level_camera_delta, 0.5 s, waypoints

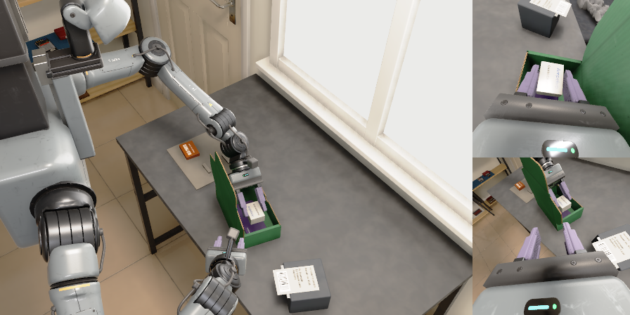R -30 1123 728, 8 53 84, 100 0 -9, 46. L 38 1243 924, 28 57 -77, -94 0 -34, 48. Base. Camera 2111, -1 74 68, 100 1 0

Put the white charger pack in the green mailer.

R500500500 L500551499500500500490 B500500500
